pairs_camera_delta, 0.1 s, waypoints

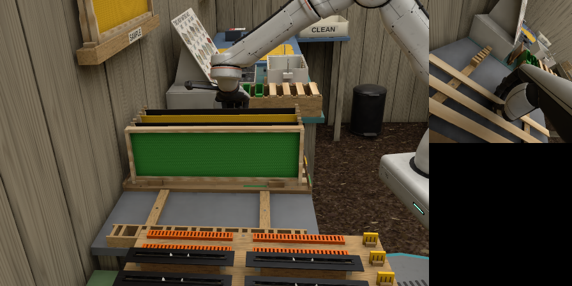R 39 -35 1319, 5 90 43, 11 -43 90, 14, tips 21 44 176, 34 79 178, 9 79 178, -14 57 87, -30 57 79. Base. Camera 537, -5 -91 -42

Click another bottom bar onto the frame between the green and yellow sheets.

position x=-1 y=+0 z=+1 rotation rx=+0.1 ry=+0.5 rz=+0.3 grip=-13 thumb thumb_x=+2 thumb_y=+19 thumb_z=-5 index index_x=-2 index_y=-10 index_z=-3 middle middle_x=-1 middle_y=-10 middle_z=-4 ring ring_x=+0 ring_y=+1 ring_z=-4 little little_x=+0 little_y=+1 little_z=-3 | base forward=+0 left=+0 turn_left=+0.0
